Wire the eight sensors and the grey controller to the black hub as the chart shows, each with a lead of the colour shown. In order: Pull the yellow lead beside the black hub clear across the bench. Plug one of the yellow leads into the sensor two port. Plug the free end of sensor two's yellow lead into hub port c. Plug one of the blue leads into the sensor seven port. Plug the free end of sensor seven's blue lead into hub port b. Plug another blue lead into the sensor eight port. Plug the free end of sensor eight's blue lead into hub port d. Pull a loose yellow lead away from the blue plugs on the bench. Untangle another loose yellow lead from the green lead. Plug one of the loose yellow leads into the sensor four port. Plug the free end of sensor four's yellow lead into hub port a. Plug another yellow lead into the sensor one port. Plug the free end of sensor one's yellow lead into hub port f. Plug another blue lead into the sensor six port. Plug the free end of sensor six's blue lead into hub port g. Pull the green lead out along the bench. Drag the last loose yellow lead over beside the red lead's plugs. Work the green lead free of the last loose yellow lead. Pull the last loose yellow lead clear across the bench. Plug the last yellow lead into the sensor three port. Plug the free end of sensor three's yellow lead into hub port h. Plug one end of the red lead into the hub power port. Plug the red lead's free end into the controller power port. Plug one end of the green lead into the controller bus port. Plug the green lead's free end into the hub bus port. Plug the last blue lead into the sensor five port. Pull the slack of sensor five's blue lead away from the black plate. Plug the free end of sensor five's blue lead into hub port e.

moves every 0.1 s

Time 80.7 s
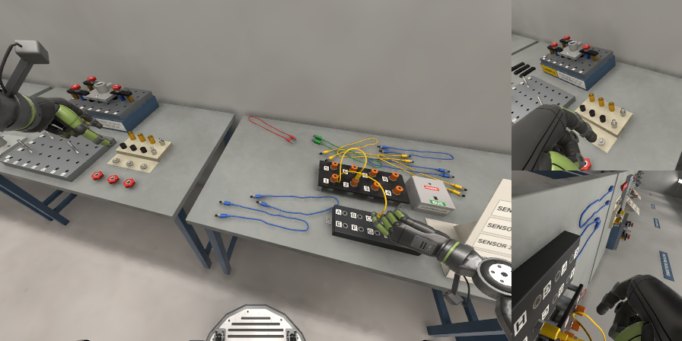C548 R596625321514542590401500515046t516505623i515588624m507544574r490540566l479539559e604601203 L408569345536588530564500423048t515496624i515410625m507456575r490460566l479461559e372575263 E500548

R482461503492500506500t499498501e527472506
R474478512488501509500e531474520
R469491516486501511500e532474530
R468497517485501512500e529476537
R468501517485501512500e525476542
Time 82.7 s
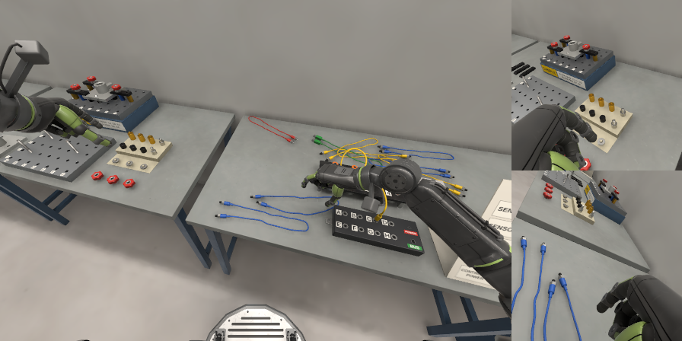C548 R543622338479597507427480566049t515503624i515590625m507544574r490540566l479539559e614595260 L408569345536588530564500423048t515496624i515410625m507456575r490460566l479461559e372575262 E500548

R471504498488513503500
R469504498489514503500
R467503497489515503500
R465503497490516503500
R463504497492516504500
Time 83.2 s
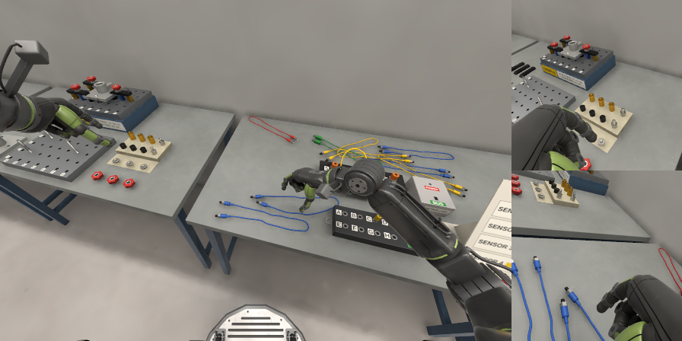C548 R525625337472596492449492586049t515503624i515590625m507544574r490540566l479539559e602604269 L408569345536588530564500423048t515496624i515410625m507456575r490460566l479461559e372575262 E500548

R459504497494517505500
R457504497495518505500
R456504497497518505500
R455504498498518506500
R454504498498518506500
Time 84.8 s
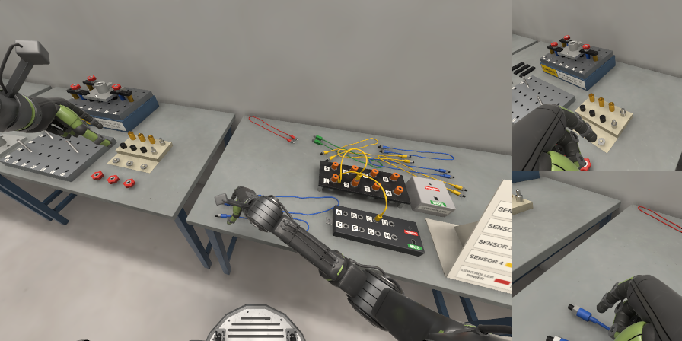C548 R479640336453588503506499600049t515503624i515590625m507544574r490540566l479539559e563622270 L408569345536588530564500423048t515496624i515410625m507456575r490460566l479461559e372575263 E500548

R502499499
hold
hold
R495503492
R489510486499500501500
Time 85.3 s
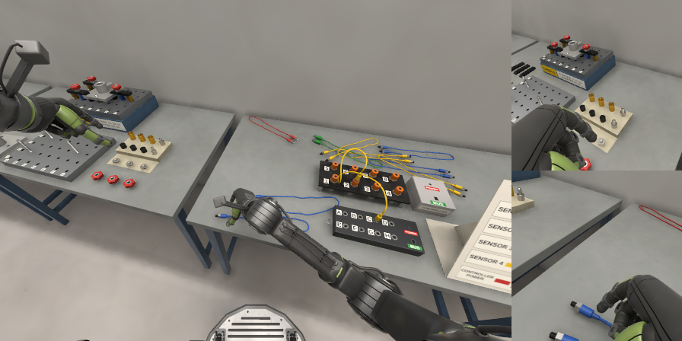C548 R478642334453588503506500600049t515503624i515590625m507544574r490540566l479539559e562623270 L408569345536588530564500423048t515496624i515410625m507456575r490460566l479461559e372575262 E500548

R486517484
R488522486
R493517492
R499509498
R501503507
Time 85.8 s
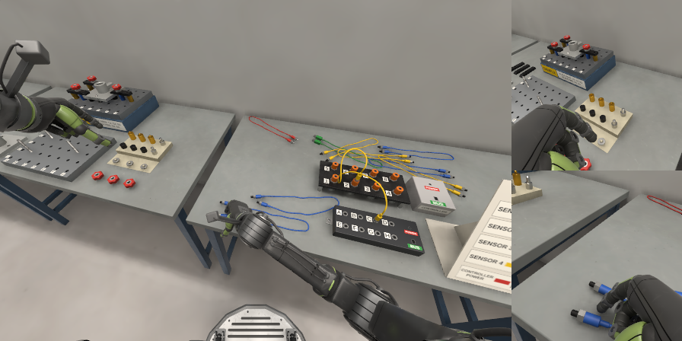C548 R474650330453588502506500600049t515503624i515590625m507544574r490540566l479539559e559625265 L408569345536588530564500423048t515496624i515410625m507456575r490460566l479461559e373575263 E500548

R502500514
R501497518e499494515
R501498516
R499497506
R496496497
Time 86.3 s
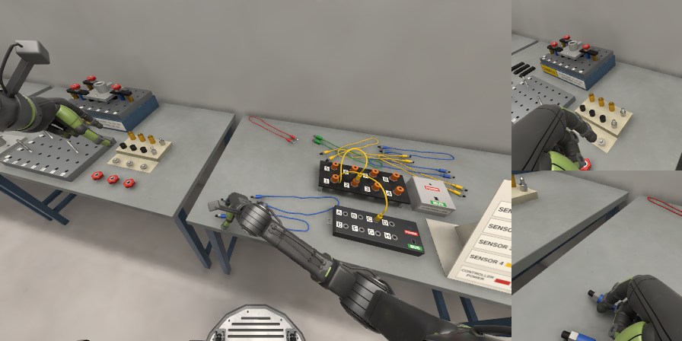C548 R473649336453588502506500600049t515503624i515590625m507544574r490540566l479539559e558623269 L408569345536588530564500423048t515496624i515410625m507456575r490460566l479461559e372575262 E500548

R497497495
hold
hold
hold
R501500499500499500500t501505495i500492489
R502501498t502511488i501488483
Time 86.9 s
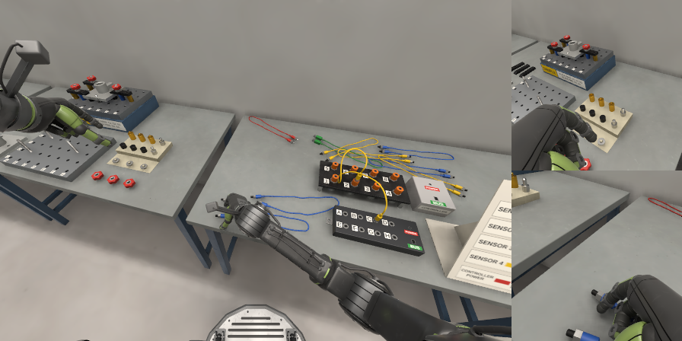C548 R472649336453588502505500600045t515505623i515586623m507544574r490540566l479539559e558623269 L408569345536588530564500423048t515496624i515410625m507456575r490460566l479461559e372575263 E500548

Rt501511484i501490485
Rt500510487i501491493
Rt500510493i501490498
Ri500495500
Rt501503499i501495500
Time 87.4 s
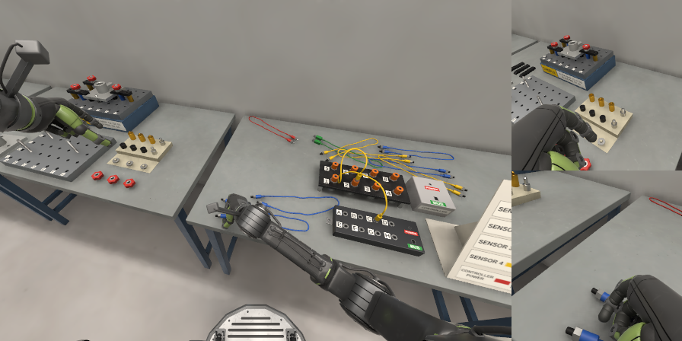C548 R473650336453588502505500600019t517523606i517569608m507544574r490540566l479539559e558623269 L408569345536588530564500423048t515496624i515410625m507456575r490460566l479461559e372575263 E500548

hold
Ri500498500
Rt500503500
hold
Rt499500500i500498499
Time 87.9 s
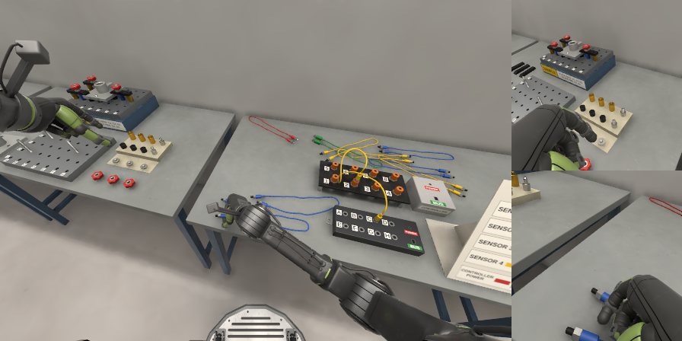C548 R473650336453588502505500600015t517525606i517567608m507544574r490540566l479539559e558623269 L408569345536588530564500423048t515496624i515410625m507456575r490460566l479461559e372575263 E500548

R500501500t500503499i501495498m500500498r500500498l500500499
R500502500t500501500i500499500m500499500r500500499l501500500
R499502499t500504499i500498499m500500499r500500499l500500499
R499502499t500500501i499503501m500500501r500500501l500500501
hold
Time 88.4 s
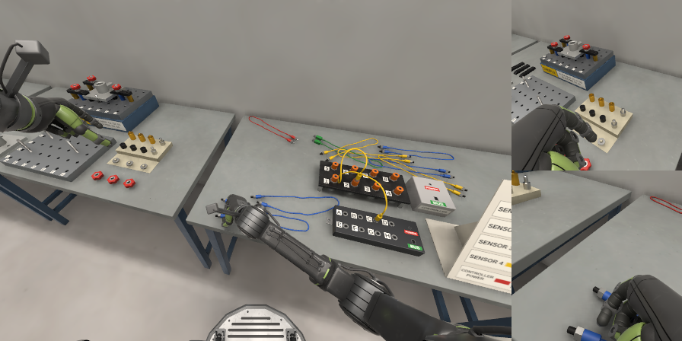C548 R472651336453588502505500600011t517528606i518564607m507544573r490540565l478539559e557624269 L408569345536588530564500423048t515496624i515410625m507456575r490460566l479461559e372575263 E500548

hold
hold
R501500499
R500502498
R500503498501501499500
R501504499
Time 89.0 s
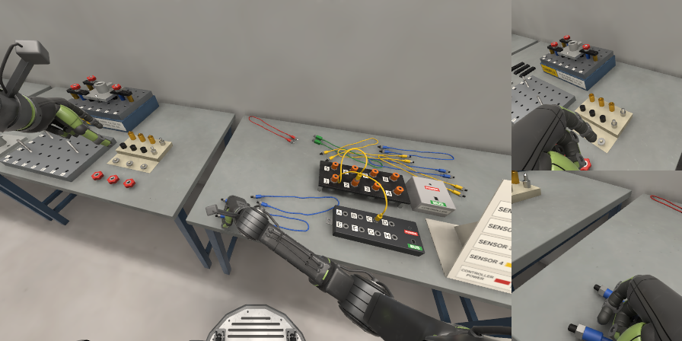C548 R472652336453588503505500600013t517527606i517567608m507544574r490540566l478539560e557624268 L408569345536588530564500423048t515496624i515410625m507456575r490460566l479461559e372575263 E500548

R501504499500500500500
R501504499
R501505500
R501505500
R501504499
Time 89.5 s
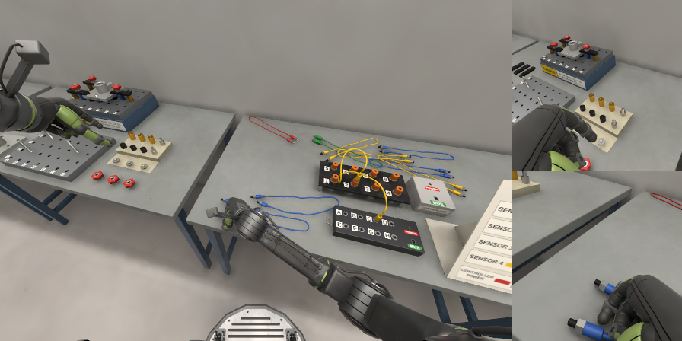C548 R472655336453588503505500600013t517527606i517567608m507544574r490540566l478539560e557624268 L408569345536588530564500423048t515496624i515410625m507456575r490460566l479461559e372575263 E500548

R501499499
hold
hold
hold
Rt500499500
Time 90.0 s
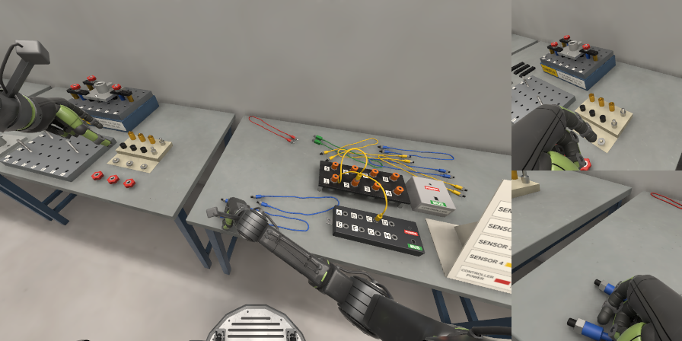C548 R472655336454589503505500600014t517527606i517567608m507544574r490540566l478539560e557624268 L408569345536588530564500423048t515496624i515410625m507456575r490460566l479461559e372575263 E500548

hold
Rt500505500i500495500
Rt500505500
Ri501495500
Rt500502500i501495500
Ri501495500
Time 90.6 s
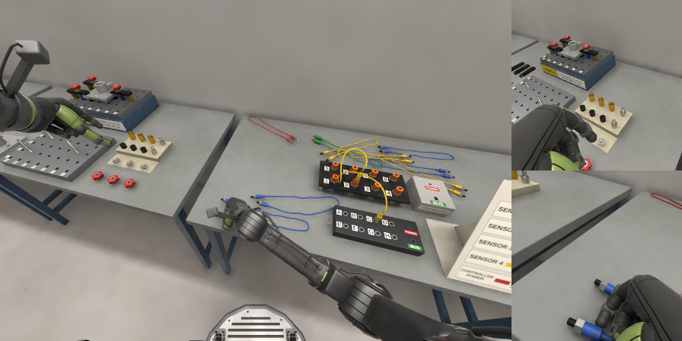C548 R472655336454589503505500600006t517532606i518561608m507544574r490540566l478539560e557624268 L408569345536588530564500423048t515496624i515410625m507456575r490460566l479461559e372575263 E500548

Rt500502500i500495500
Rt500501500i500499500
Rt500501499i500498499l501500499
R501500499t501503498i501496497m500500497r500500497l501500497
Rt501505497i501494496
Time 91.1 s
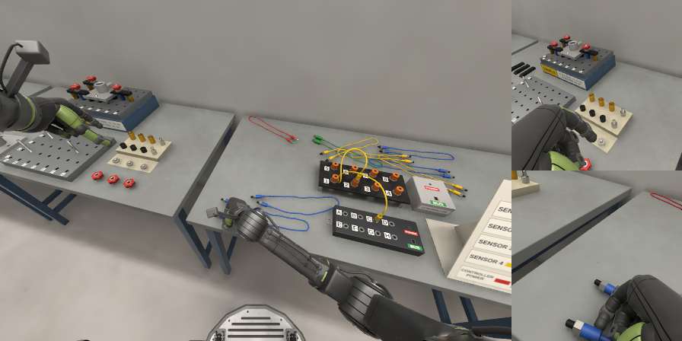C548 R472655336453588503505500600003t518533606i518558608m507544573r490540565l479539559e557624268 L408569345536588530564500423048t515496624i515410625m507456575r490460566l479461559e372575263 E500548

R501500499t500504498i501495497m500500497r500500497l501500497
R501501499t500505498i501494498m500500497r500500497l501500497
Rm500500497r500500497
R501501499m500500497r500500497l500500498
Rm500500497r500500497l500500498
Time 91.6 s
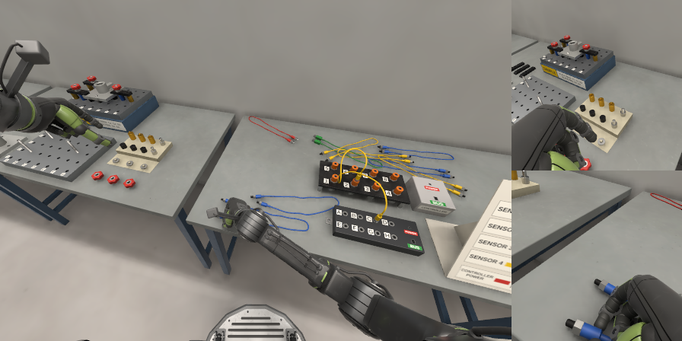C548 R472655336453588503505500600002t518534606i519558607m507544568r490540560l479539554e557624268 L408569345536588530564500423048t515496624i515410625m507456575r490460566l479461559e372575263 E500548

hold
Rm500500497r500501498l500501498
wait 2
R501487499t500506497i502492496m500501498r499501499l500501499
R501471499t500511495i502488494m500501499r499502499l500501500
R502457500t501513493i503485491l500501500
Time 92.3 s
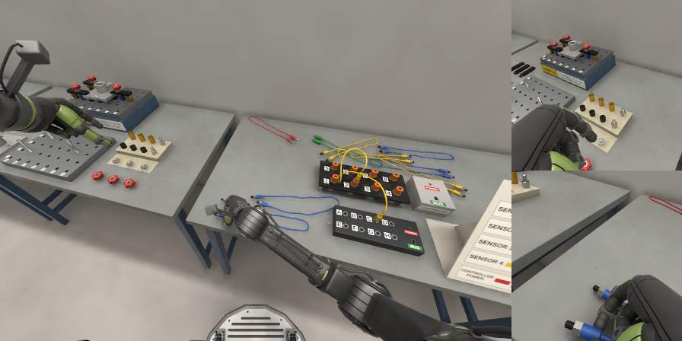C548 R472650336453588503506500600002t518534606i519557608m507545563r490542557l478541551e557624269 L408569345536588530564500423048t515496624i515410625m507456575r490460566l479461559e372575263 E500548

R507452500501499498500t502515493i503485491l500501500
R515451502502498495500t502515492i503485491r500501499e503488523
R523454505502497492500m500500499e508485527
R529458507502497490500e510483526
R532461508503496489500e517477530
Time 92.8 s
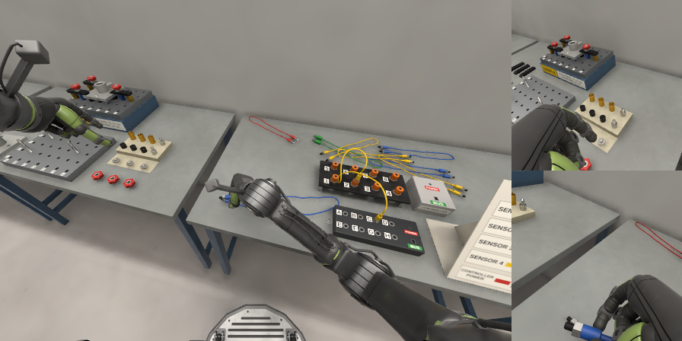C548 R481625338463593504502496600002t517534606i519557608m507545563r490543556l478542551e559617280 L408569345536588530564500423048t515496624i515410625m507456575r490460566l479461559e373575263 E500548

R534462509503496489500e523472533
R535463509503496488500e521472530
R536463509504496488500e518474524
R537466509504496488500
R540471510504496487500t502513494i502486492l500500499
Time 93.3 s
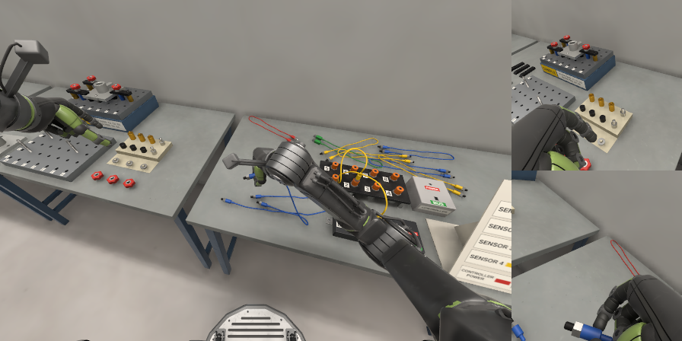C548 R501606343483598509493490599002t517534606i519557608m507545562r490543556l478542551e571603293 L408569345536588530564500423048t515496624i515410625m507456575r490460566l479461559e372575262 E500548

R543476510504495486500t502511495i502488493
R545482511504495485500t501507497i501492496
R546489512504495484500t501506497
R547494512505495484500
R547498512505495485500
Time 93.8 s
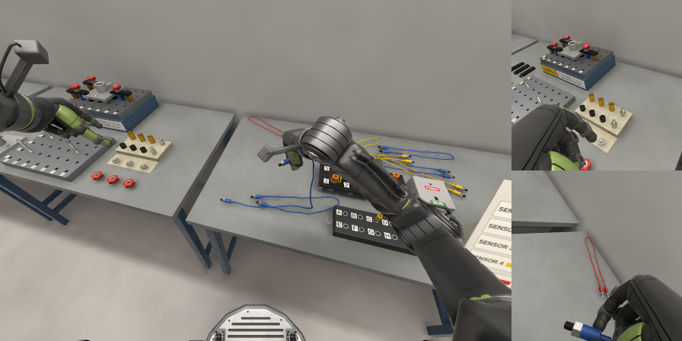C548 R526598350511598516480486597002t517534606i519557609m507545562r490543556l478542550e587593295 L408569345536588530564500423048t515496624i515410625m507456575r490460566l479461559e372575262 E500548

R548499512505495485500
R548500512505495484500e534484485
R548500512505495484500t501508496i501491494
R548500512505495485500t501509496i501490494e528491480
R548501511505495485500t501510495i502489493e524494479
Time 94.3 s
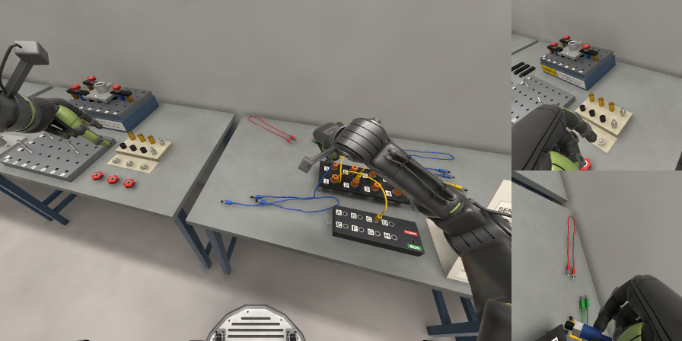C548 R553598358537589527466485593002t517534606i518557608m507545562r490543556l478542550e604586286 L408569345536588530564500423048t515496624i515410625m507456575r490460566l479461559e372575262 E500548

R548501511505495484500e525491478
R548502512505495484500t502512494i503487492e525488477
R548502512505495485500t502514493i503486491
R548503511505495485500t502515492i503485490
R549505511505495484500
